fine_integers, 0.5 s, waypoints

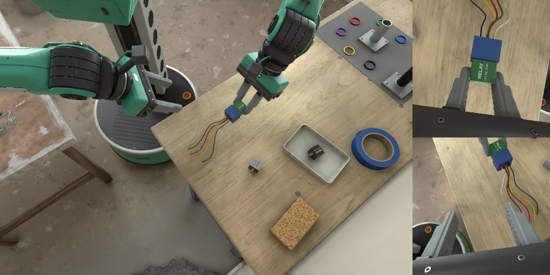R 395 312 1022, -35 60 -72, 87 50 -1, 60. L 345 480 940, 32 -32 -89, -69 -73 2, 27. Camera 709 441 1526, -41 -6 -91, -15 99 0
39473,31218,102249,-12199,-21028,-4831,6044,34458,48030,93974,26852,-10637,6275,2692

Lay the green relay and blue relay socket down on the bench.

39445,31183,102241,-12289,-21060,-4843,6044,34613,53827,91501,28727,-7741,6033,0
